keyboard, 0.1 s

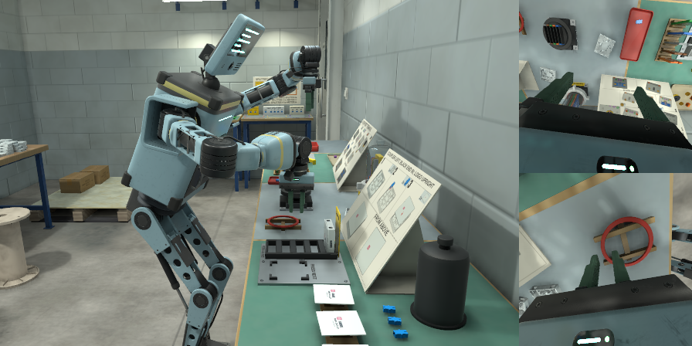R 116 442 1275, -1 100 0, -99 -1 16, 24. L 205 146 1691, 0 100 0, 21 0 98, 110. Base. Camera 506, 0 24 97, 100 1 0

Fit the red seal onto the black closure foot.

R> d1 f5 w1
